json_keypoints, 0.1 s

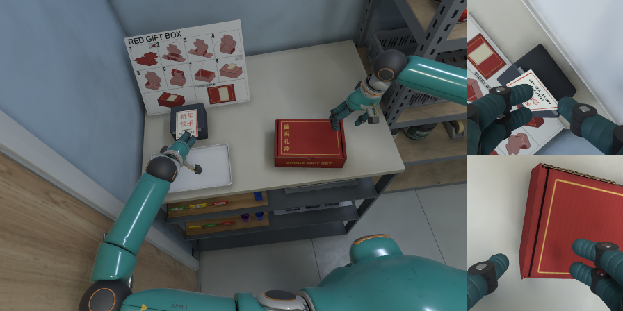R 541 -37 135, 1 23 -97, -9 97 23, 55, tips 0 -41 145, 12 32 147, -12 30 146. L 539 457 128, 70 -7 -71, -50 65 -56, 21, tips 0 20 146, 12 -19 147, -12 -19 146. Base. Camera 42 249 929, 48 7 -87, -8 -99 -12
{"right": {"points": [539.6, -64.1, 251.4, 544.2, -72.9, 126.0, 537.7, -0.1, 143.2], "thumb": [0.0, -41.3, 145.4], "index": [11.5, 32.1, 146.7], "middle": [-11.5, 29.6, 146.5]}, "left": {"points": [454.7, 464.6, 213.1, 528.9, 470.2, 116.7, 549.7, 443.1, 140.0], "thumb": [0.0, 19.7, 145.6], "index": [11.5, -18.5, 146.7], "middle": [-11.5, -19.0, 146.3]}, "base": [0.0, 0.0, 0.000]}

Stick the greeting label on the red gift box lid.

{"right": {"points": [542.4, -70.2, 249.8, 546.2, -69.0, 126.4, 542.7, -12.7, 140.5], "thumb": [0.0, -29.4, 145.4], "index": [11.5, 24.2, 146.6], "middle": [-11.5, 24.5, 146.4]}, "left": {"points": [449.6, 472.6, 194.1, 530.6, 476.9, 103.3, 553.5, 458.3, 132.2], "thumb": [0.0, 19.6, 145.7], "index": [11.5, -17.9, 146.7], "middle": [-11.5, -19.5, 146.4]}}
